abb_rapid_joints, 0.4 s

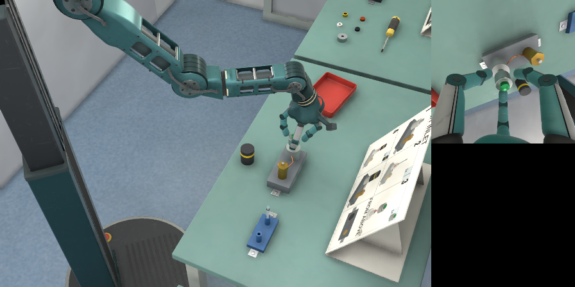R joints 14 32 59 6 -64 168, 562 -117 110, -20 2 -98, -98 6 20, 45, tips 0 -31 152, 27 16 152, -27 15 152. Torso joints 834. Base. Camera 85 -1066 1272, 16 65 -75, 95 -30 -5
MoveAbsJ [14.2,32.4,59.1,5.6,-63.8,168.4], vmax, fine, tool0;
g_MoveTo 45.4;
Set_thumb [0.0,-31.0,152.0];
Set_index [26.9,15.5,152.2];
Set_middle [-26.8,15.5,152.2];
Set_torso [833.5];
Set_base [0.0,0.0,0.0];

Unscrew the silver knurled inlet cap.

MoveAbsJ [14.2,32.4,59.1,5.7,-63.9,168.2], vmax, fine, tool0;
g_MoveTo 34.4;
Set_thumb [0.0,-25.1,152.0];
Set_index [21.4,12.6,152.3];
Set_middle [-21.3,12.6,152.2];
Set_base [-0.1,0.0,0.0];
